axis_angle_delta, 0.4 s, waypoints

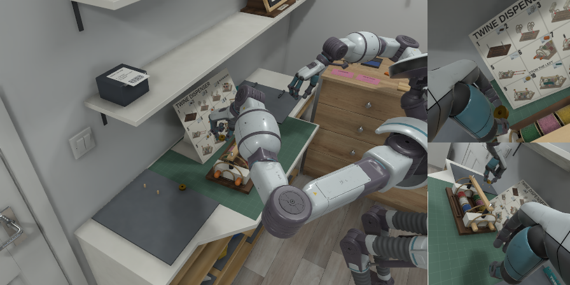R 624 -2 213, 7 16 -98, 41 89 17, 28, tips 21 34 153, 30 82 155, 6 82 154. L 686 456 184, 1 1 -100, -94 -34 -1, 13, tips 22 -35 153, 24 -79 155, 8 -56 78. Base. Camera -92 1229 1034, 57 -53 -63, -69 -73 -1

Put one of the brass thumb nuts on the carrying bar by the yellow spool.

right position: 0.0 0.0 0.0; gripper: 2.8; thumb: 0.0 0.0 0.0; index: 0.0 0.1 0.0
left position: -0.4 -13.2 0.5; rotation: -0.08 0.05 -1.00 1.2; gripper: 0.0; thumb: 0.2 -0.9 -0.2; index: 0.2 0.9 -0.2; middle: 0.0 0.0 0.0
base: 0.0 0.0 0.0
